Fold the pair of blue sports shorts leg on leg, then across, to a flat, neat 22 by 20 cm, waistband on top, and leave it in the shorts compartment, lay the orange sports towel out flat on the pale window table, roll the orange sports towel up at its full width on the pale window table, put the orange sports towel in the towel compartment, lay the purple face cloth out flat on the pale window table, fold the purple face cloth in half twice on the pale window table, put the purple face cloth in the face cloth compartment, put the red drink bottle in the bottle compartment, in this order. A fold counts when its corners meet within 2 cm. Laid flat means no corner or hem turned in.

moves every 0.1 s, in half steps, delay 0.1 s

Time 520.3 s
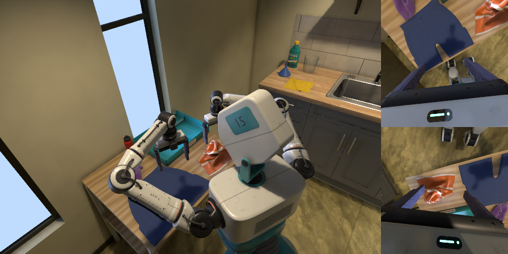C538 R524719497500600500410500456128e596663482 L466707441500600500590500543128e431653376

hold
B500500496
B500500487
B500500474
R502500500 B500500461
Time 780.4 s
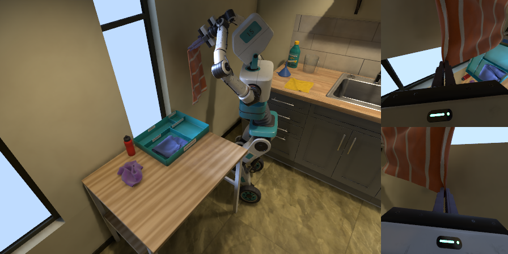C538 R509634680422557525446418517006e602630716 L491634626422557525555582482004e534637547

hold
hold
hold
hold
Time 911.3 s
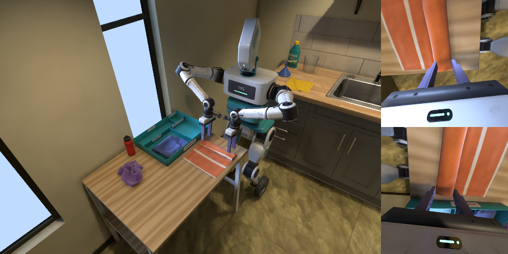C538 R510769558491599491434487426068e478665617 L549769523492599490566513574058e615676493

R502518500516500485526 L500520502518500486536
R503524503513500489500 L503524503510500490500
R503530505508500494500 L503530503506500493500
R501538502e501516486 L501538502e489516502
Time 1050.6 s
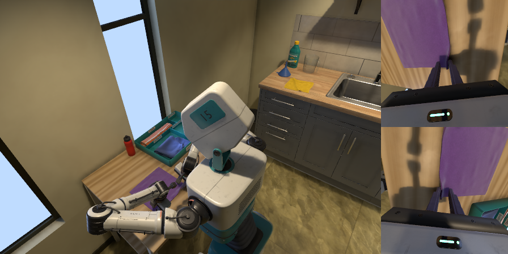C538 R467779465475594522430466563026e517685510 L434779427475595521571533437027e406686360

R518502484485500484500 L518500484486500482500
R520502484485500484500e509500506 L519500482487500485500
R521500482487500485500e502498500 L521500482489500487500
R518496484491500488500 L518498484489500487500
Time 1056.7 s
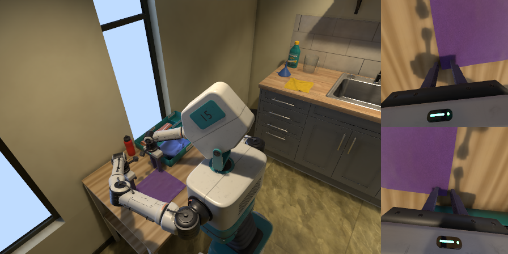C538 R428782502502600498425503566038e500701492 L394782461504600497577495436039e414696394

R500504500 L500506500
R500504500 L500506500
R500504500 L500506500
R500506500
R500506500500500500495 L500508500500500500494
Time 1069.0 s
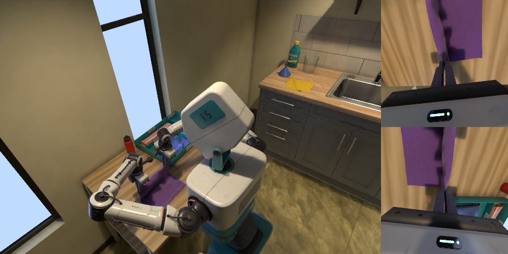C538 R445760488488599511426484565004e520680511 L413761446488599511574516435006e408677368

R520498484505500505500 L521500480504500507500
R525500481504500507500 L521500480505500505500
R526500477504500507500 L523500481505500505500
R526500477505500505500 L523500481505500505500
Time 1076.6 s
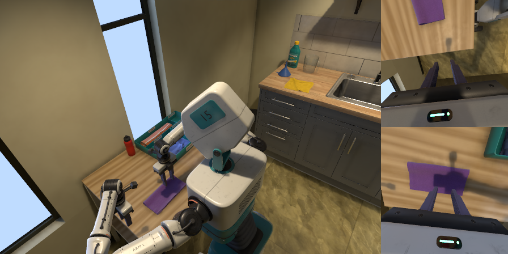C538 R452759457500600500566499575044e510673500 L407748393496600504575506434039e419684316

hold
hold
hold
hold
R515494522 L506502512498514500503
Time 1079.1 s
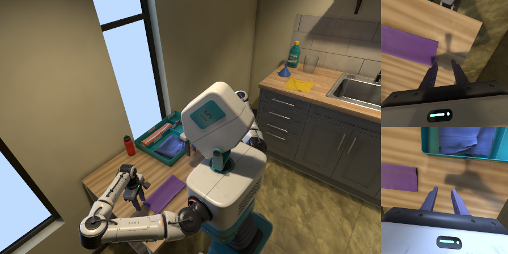C538 R486753506498600498567503575044e559673523 L419758420502600503472503404045e409677345

R532498540500500500500 L511516523504530501500
R533496543498500501500 L512518521502530499500
R535496545 L513518524502526499500
R538496550 L515522524502520499500
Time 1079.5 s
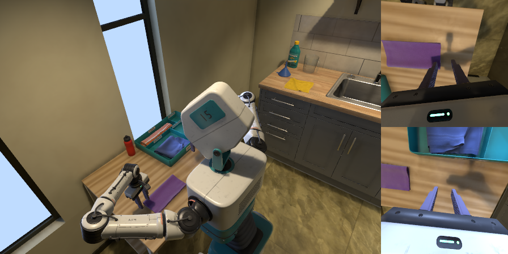C538 R493752515497600497566504575044e569676523 L422761426503600504450504413045e408679350

R541496553 L513524524504514499500
R543496555500500500500 L512528521504512499500e498506524
R543496555 L512532521502512499500
R540498550500500500500 L510536517502510499500
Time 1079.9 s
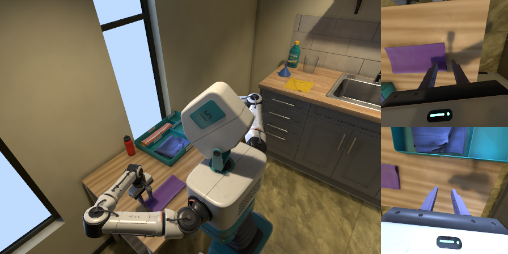C538 R503751527497600497566505575044e579679523 L425767431504600505441507420045e407680355

R535498543e530502493 L507542512502510499500
R527498533500500500500 L504552507
R521498525 L503556505
L500536502
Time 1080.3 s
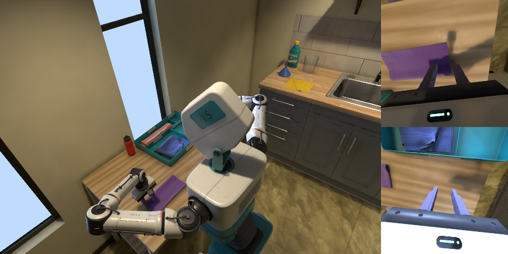C538 R510750535496600496566505575044e585680521 L426778433505600506436508423045e406685360

R503500503 L500512500
R500500500500500500500
hold
hold
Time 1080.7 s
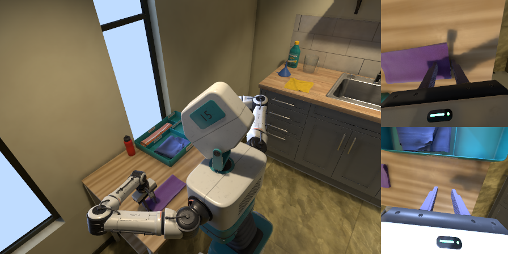C538 R511751537496600496566505575044e586681521 L427781433505600506436508423045e406687361

L500502500
L500504500
L500506500
L500506502
L500506500
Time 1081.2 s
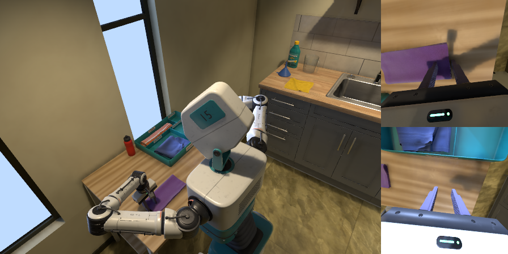C538 R511751537496600496566505575044e586681521 L427782433505600506436508423045e406688361

L500504500
hold
L500504500500500500495
hold
L500504500
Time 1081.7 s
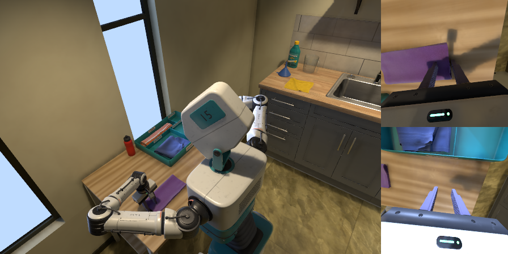C538 R511751536496600496566505575044e586681521 L427782433506600507436509423045e406688361

hold
hold
L499506498
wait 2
L499506498500500502495
L500506500
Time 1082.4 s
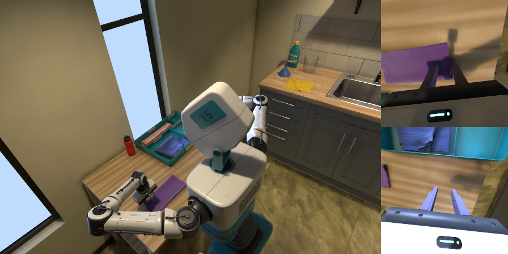C538 R511751536496600496566505575044e586681521 L427782434506600507436509423040e406688361

L501506502498500500490
L503506503
L501506502498500501492
L502506500
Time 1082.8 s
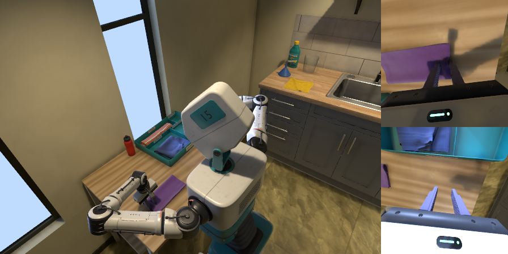C538 R511751537496600496566505575044e586681521 L427782435506600507436509424027e406688361

L502506500498500501495
L503508503
L504508501498500500496
L503506503
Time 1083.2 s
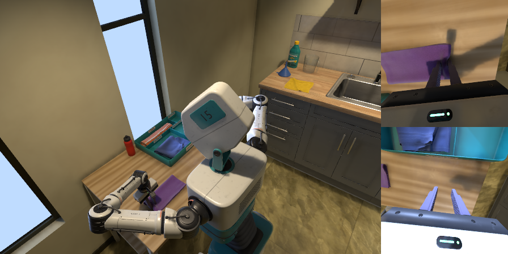C538 R511751536496600496566505575044e586681521 L428782435505600507436509424018e406688363

L503506503500500500495
hold
L503508503498500500493
L505508503498500500493
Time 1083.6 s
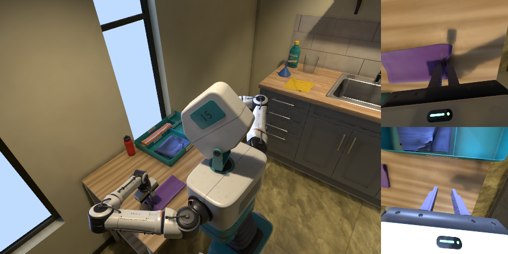C538 R511751536496600496566505575044e586681521 L428782436505600507436509423011e406688363

L505508503500500500495
L505508503500500500495
hold
L503510503
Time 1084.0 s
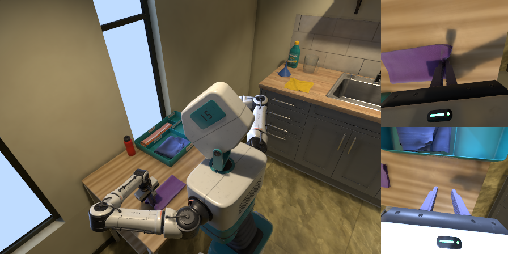C538 R511750536496600496566505575044e586681521 L429782437505600507436508423009e406688364

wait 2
R500500500
L498506500
L500494500498500501500
L501480502495500503500
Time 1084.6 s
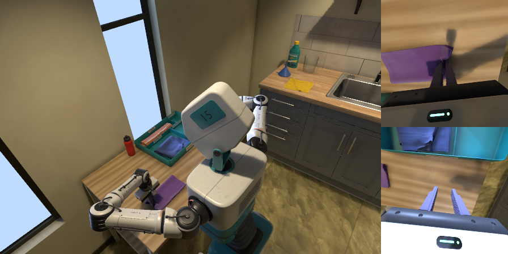C538 R511751536496600496566505575044e586681521 L430782437505600507437509423008e406688365

L503472505495500505500
L504470507495500505500
L506472508495500505500
L506472510495502505500
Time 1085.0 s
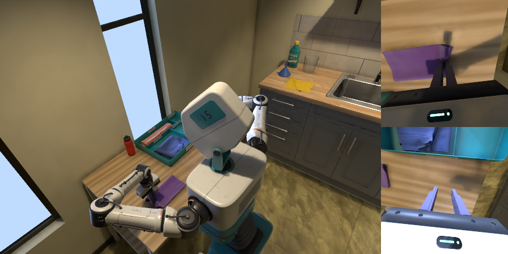C538 R511751536496600496566505575044e586681521 L430777438503600503437504423008e407685368

L510474510495502503500
L511474513495500503500
L511476515495500505500
L513478515495500505500
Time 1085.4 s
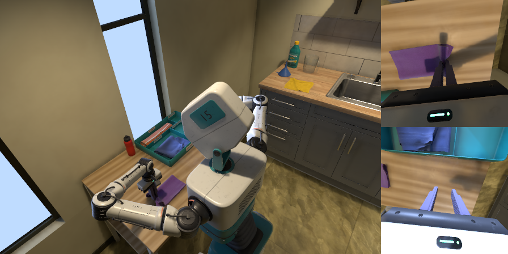C538 R511750536496600496566505575044e586681521 L432770440500600500436500423008e408682372

L514478518495500505500e513476534
L514478520493500504500
L516482520493500504500
L516484520493500504500
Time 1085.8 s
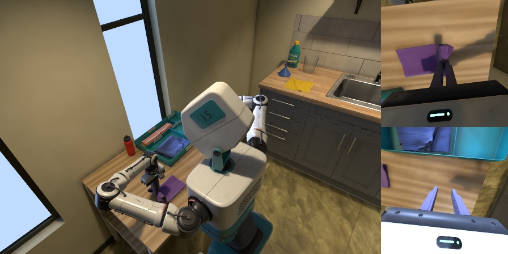C538 R511750536496600496566505575044e586681521 L435765444496600495436494423008e411678380

L516486520494500507500
L517490522494500507500
L519492523493500504500
L519496523493500504500
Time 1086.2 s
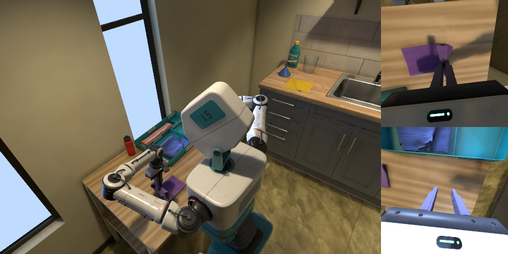C538 R511751536496600496566505575044e586681521 L439762449492599491437487424008e415676389

L519498523494500507500
L519498525494500507500
L519498525492500506500
L519500523493500504500
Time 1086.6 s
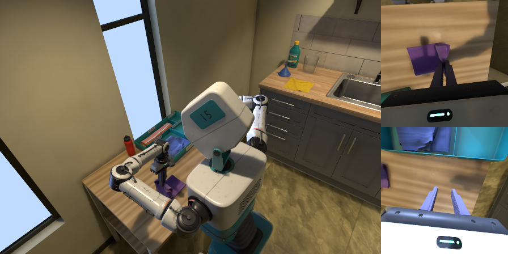C538 R511751536496600496566505575044e586681521 L443761454488598485438481424008e420676399

L519504523495500505500
L517510522494500507500e533504543
L517514522492500506500e536504541
L517514522492502506500
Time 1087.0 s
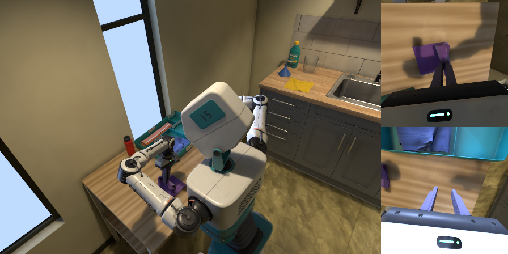C538 R511751536496600496566505575044e586681521 L447762459484597480439474425008e426677408

L516516520494502507500
L516518518495500505500
L514520518495500505500
L512522517495500505500
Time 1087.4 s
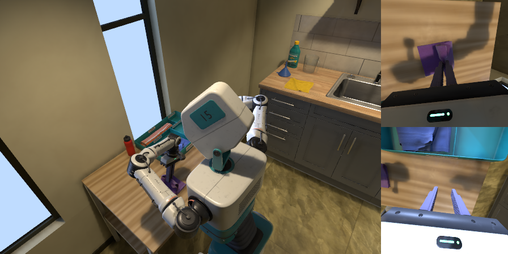C538 R511751536496600496566505575044e586681521 L451766464479595475439468427008e434680416

L511524515495500505500
L511526513495500505500
L509526512495500505500
L508528510495500505500
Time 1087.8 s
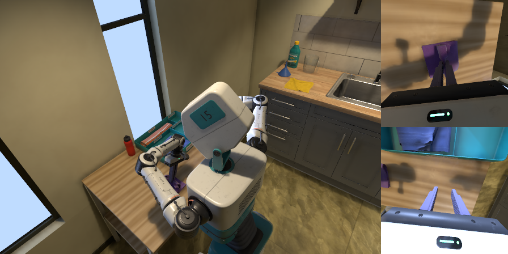C538 R511751536496600496566505575044e586681521 L454771467476593471441463429008e440685422

L504530507
L503528505500500502500
L501516502
hold
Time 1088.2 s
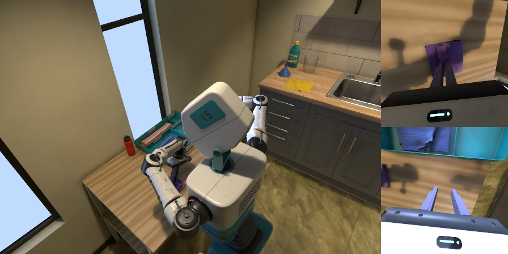C538 R511751536496600496566505575044e586681521 L455778469474591469442459430008e445690425

L500500500
hold
hold
L501496502
L503492505498500501500
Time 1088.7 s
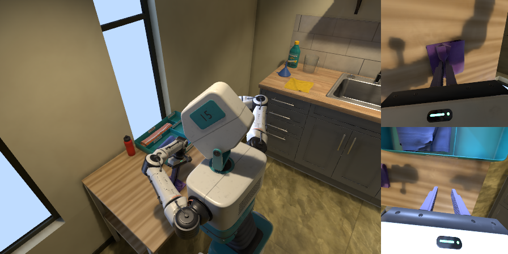C538 R511751536496600496566505575044e586681521 L455778469474591469442460429008e445690425

L504492507
L506496508
L507502506
L504506507
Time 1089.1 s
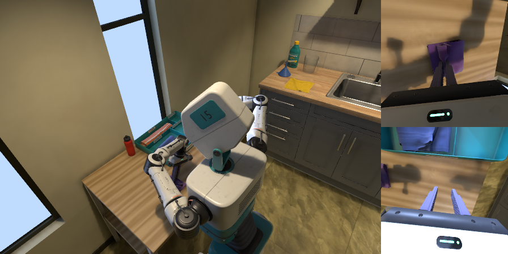C538 R511751536496600496566505575044e586681521 L457777471474591468442459430008e447691427

hold
hold
hold
L500500500500500498510e499492498
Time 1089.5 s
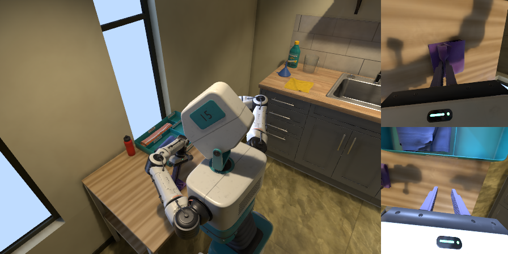C538 R511751536496600496566505575044e586681521 L457778471474591468442459430008e448692427

L500500500502500499522
L497498497
L495496495500500498500
L494496492503500497500
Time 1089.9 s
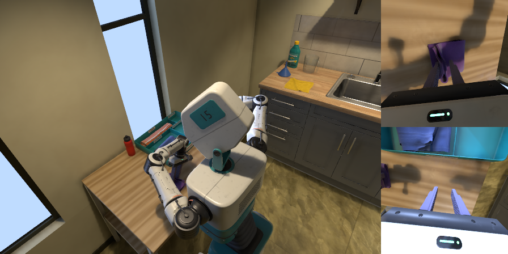C538 R511751536496600496566505575044e586681521 L457777471474592469442460429030e447690427

L496496493505500495500
L502498500508500494500
L506500510510500490500
L511500515513500489500
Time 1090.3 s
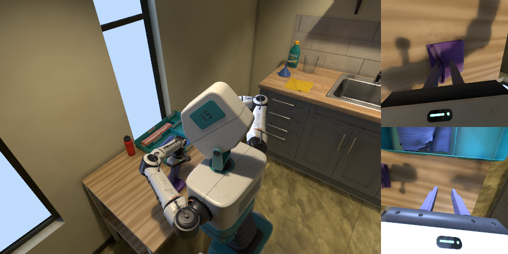C538 R511751536496600496566505575044e586681521 L456777471478594474440466428030e443688424

L514500518515500487500
L516500518517500488500
L516500518518500486500
L518500521516500485500
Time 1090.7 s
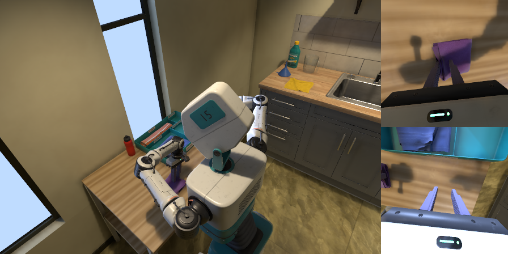C538 R511751536496600496566505575044e586681521 L460777474487598486437481425030e437688420

L516500520513500487500e486496489
L516500520512500491500e490500491
L518496521510500492500e493504494
L516494520508500492500e497502497
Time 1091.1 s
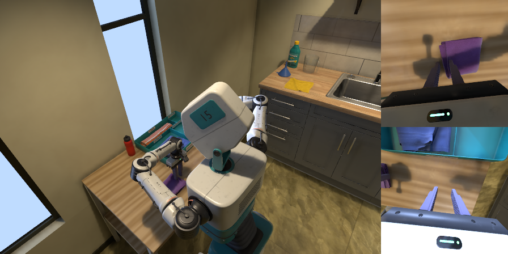C538 R511751536496600496566505575044e586681521 L463777479496600496436494423030e434688417

L512488517508500494500
L510476510505500495500
L505464505505500497500
L497456497
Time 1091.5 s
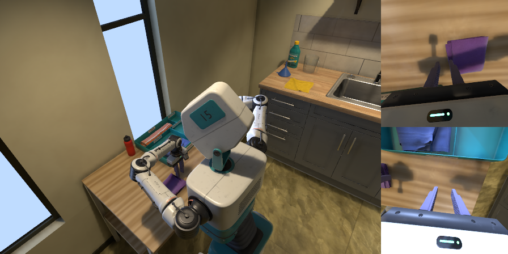C538 R511751536496600496566505575044e586681521 L466772482501600501436501423030e433687417

L489454485
L478454472
L468456460e468468460
L458462449498500500500e466468453
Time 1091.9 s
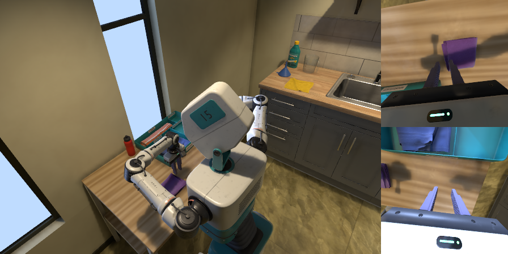C538 R511751536496600496566506575044e586681521 L462762478501600502436502423030e429682412

L452470442496500501500e463476446
L447476436e461480438
L444480434
L442486429
